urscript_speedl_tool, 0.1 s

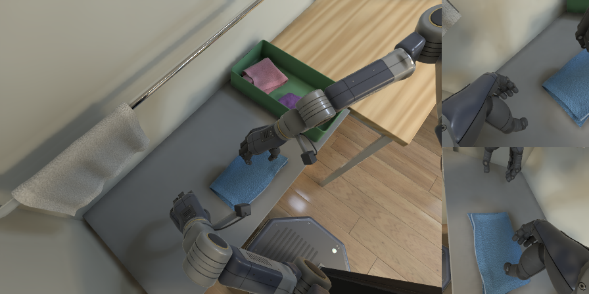R 101 677 251, 7 99 -8, -100 6 -7, 49, tips 15 15 124, 21 79 126, 4 80 125, -13 81 122, -28 82 110. L -73 659 97, 9 99 4, 61 -2 -79, 55, tips 15 -11 124, 21 -82 126, 4 -82 126, -12 -83 122, -28 -85 109. Camera 775, -2 92 40, 100 3 0

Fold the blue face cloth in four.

speedl(in_tool([0.053, 0.078, 0.014, 0.04, -0.06, -0.59]), a=5) # right
rq_move(123) # right
set_thumb([0.000, 0.000, 0.000]) # right
set_index([0.000, 0.000, 0.000]) # right
set_middle([0.000, 0.000, 0.000]) # right
set_ring([0.000, 0.000, 0.000]) # right
set_little([0.000, 0.000, 0.000]) # right
speedl(in_tool([-0.074, -0.017, -0.020, 0.08, 0.01, 0.01]), a=5) # left
rq_move(108) # left
set_thumb([0.000, 0.000, 0.000]) # left
set_index([0.000, 0.000, 0.000]) # left
set_middle([0.000, 0.000, 0.000]) # left
set_ring([0.000, 0.012, 0.000]) # left
set_little([0.000, 0.000, 0.000]) # left
